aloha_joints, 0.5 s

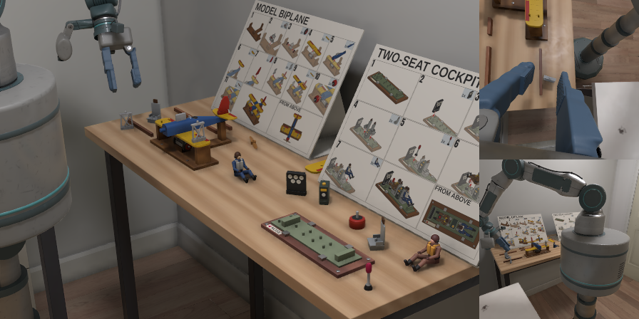R joints -29 65 77 -16 68 -18, 525 204 114, -29 -46 -84, -85 53 0, 43. Torso joints 337. Base. Camera -704 -1334 726, 68 62 -39, 66 -75 -4
[-0.510, 1.137, 1.348, -0.285, 1.181, -0.323, 0.48, 0.337, 0.000, 0.000, 0.000]

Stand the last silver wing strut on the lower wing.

[-0.515, 1.218, 1.294, -0.277, 1.152, -0.309, 0.48, 0.337, 0.000, 0.000, 0.000]
